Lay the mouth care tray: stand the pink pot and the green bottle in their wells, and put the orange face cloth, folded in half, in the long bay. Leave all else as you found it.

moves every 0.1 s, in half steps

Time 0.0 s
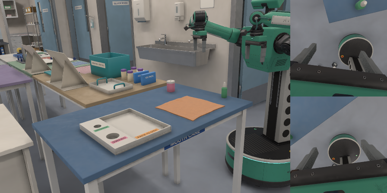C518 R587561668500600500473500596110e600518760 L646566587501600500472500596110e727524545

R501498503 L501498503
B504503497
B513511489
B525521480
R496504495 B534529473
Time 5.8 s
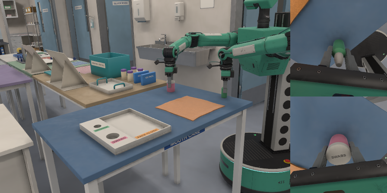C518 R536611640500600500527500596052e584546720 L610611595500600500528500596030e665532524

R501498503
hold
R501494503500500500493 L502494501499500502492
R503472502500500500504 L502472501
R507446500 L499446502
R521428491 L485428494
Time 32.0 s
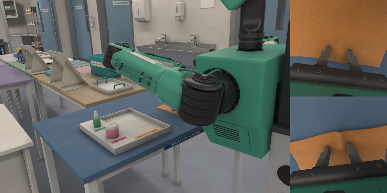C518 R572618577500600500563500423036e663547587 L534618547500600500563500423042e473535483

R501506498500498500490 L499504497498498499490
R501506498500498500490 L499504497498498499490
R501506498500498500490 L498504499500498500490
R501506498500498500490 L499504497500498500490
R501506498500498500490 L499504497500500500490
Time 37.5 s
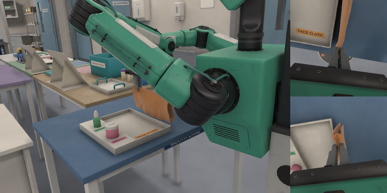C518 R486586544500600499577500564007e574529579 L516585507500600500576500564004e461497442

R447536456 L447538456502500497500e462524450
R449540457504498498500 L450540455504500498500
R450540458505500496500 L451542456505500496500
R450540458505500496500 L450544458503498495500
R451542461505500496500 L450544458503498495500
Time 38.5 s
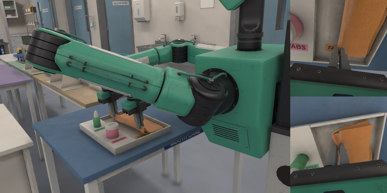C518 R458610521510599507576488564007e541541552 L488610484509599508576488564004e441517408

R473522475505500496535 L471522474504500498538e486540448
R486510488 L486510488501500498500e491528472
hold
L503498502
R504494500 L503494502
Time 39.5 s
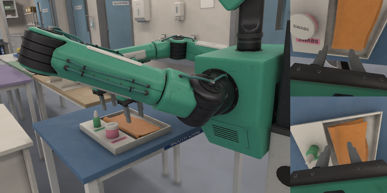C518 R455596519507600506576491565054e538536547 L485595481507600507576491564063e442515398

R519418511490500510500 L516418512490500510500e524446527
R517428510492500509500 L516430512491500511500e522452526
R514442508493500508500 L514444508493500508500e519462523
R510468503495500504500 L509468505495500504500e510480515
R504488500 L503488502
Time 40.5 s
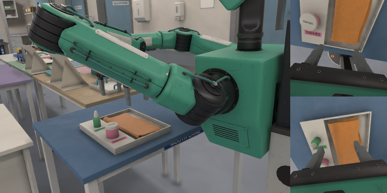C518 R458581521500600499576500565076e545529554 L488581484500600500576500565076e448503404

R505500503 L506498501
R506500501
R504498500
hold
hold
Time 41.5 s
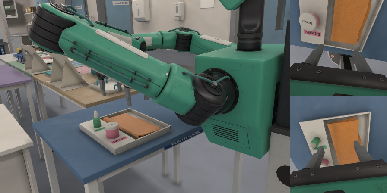C518 R459581521500600499576500565076e546529555 L489581484500600500576500565076e448503404

done
